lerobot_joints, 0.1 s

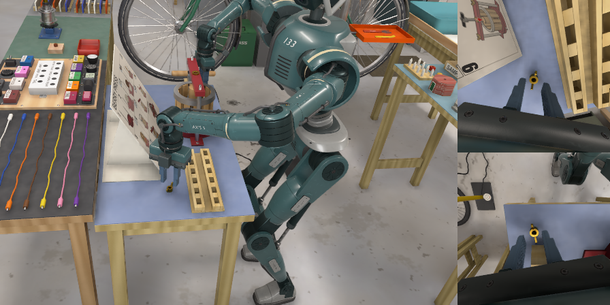R joints 110 88 -130 129 -103 74 32, 302 -356 44, 0 0 -100, -20 98 0, 30. L joints 91 47 -108 90 90 -73 -78, 498 261 43, 0 0 -100, -85 52 0, 30. Torso joints 388. Base. Camera 598 1235 872, -22 -78 -59, -98 20 9
{"right_j1.pos": 109.8, "right_j2.pos": 87.7, "right_j3.pos": -130.3, "right_j4.pos": 129.5, "right_j5.pos": -102.8, "right_j6.pos": 73.9, "right_j7.pos": 31.6, "right_grip.pos": 28, "left_j1.pos": 90.9, "left_j2.pos": 46.9, "left_j3.pos": -108.0, "left_j4.pos": 90.5, "left_j5.pos": 90.3, "left_j6.pos": -72.7, "left_j7.pos": -78.2, "left_grip.pos": 27, "t1.pos": 387.9, "forward.pos": 0.0, "left.pos": 0.0, "turn_left.pos": 0.0}

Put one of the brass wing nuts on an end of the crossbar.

{"right_j1.pos": 109.8, "right_j2.pos": 87.7, "right_j3.pos": -130.3, "right_j4.pos": 129.5, "right_j5.pos": -102.8, "right_j6.pos": 73.9, "right_j7.pos": 31.6, "right_grip.pos": 28, "left_j1.pos": 90.7, "left_j2.pos": 46.9, "left_j3.pos": -108.0, "left_j4.pos": 90.6, "left_j5.pos": 90.1, "left_j6.pos": -72.4, "left_j7.pos": -77.9, "left_grip.pos": 27, "t1.pos": 387.8, "forward.pos": -0.1, "left.pos": -0.1, "turn_left.pos": 0.0}
